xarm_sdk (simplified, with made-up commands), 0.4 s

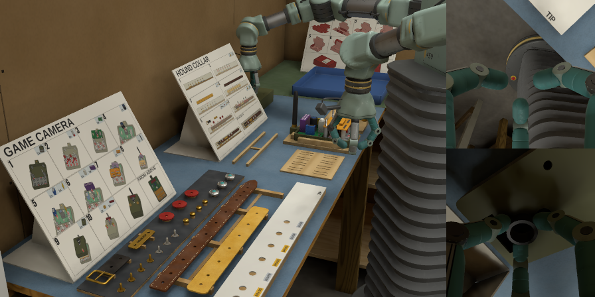R 522 -582 62, 0 0 -100, -100 3 0, 27, tips 0 -20 146, 20 12 146, -18 10 146. L 420 224 153, -1 -1 -100, 64 -77 0, 29, tips 0 23 133, 20 -11 133, -19 -11 133. Base. Camera 899 1387 663, -13 -91 -38, -99 14 0
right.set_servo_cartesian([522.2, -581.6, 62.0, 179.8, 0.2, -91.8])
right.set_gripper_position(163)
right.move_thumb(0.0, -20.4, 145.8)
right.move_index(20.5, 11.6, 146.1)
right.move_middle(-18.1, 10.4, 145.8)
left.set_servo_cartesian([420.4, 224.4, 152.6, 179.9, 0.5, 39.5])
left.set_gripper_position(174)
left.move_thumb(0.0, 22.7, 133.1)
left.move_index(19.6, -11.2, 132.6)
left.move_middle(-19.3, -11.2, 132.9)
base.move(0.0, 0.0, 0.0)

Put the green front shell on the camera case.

right.set_servo_cartesian([513.6, -572.8, 80.9, 179.7, 0.2, -93.8])
right.set_gripper_position(74)
right.move_thumb(0.0, -9.5, 140.9)
right.move_index(4.4, 2.6, 138.1)
right.move_middle(-3.2, 3.5, 138.9)
left.set_servo_cartesian([420.7, 223.9, 152.6, 179.9, 0.5, 39.5])
left.set_gripper_position(175)
left.move_thumb(0.0, 23.5, 133.2)
left.move_index(19.0, -11.9, 132.5)
left.move_middle(-19.4, -11.2, 133.0)
base.move(0.1, 0.0, 0.0)
